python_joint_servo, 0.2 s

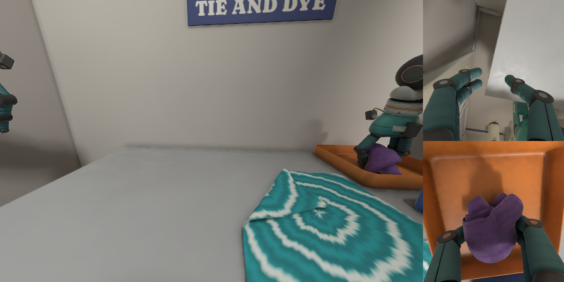R joints 89 73 -78 74 -93 66 -67, 616 -423 29, 20 -8 -98, -1 -100 8, 22, tips 0 -24 146, 12 15 147, -12 14 147. L joints 92 109 -71 111 -75 84 -55, 402 447 161, -1 0 -100, 19 -98 -1, 40, tips 0 29 146, 12 -28 146, -12 -28 147. Torso joints 427. Base. Head 6 17. Camera 195 9 206, 95 10 -29, 10 -99 0
right.servo_j([1.555, 1.282, -1.365, 1.295, -1.629, 1.157, -1.165])
right.gripper.move(0.022)
right.move_thumb(0.000, -0.024, 0.146)
right.move_index(0.012, 0.015, 0.147)
right.move_middle(-0.012, 0.014, 0.147)
left.servo_j([1.600, 1.903, -1.248, 1.938, -1.303, 1.466, -0.958])
left.gripper.move(0.040)
left.move_thumb(0.000, 0.029, 0.146)
left.move_index(0.012, -0.028, 0.146)
left.move_middle(-0.012, -0.028, 0.147)
torso.move(0.427)
base.move(0.000, 0.000, 0.000)
head.move(0.102, 0.298)

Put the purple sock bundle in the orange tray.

right.gripper.move(0.099)
right.move_thumb(0.000, -0.066, 0.147)
right.move_index(0.012, 0.060, 0.148)
right.move_middle(-0.012, 0.061, 0.148)
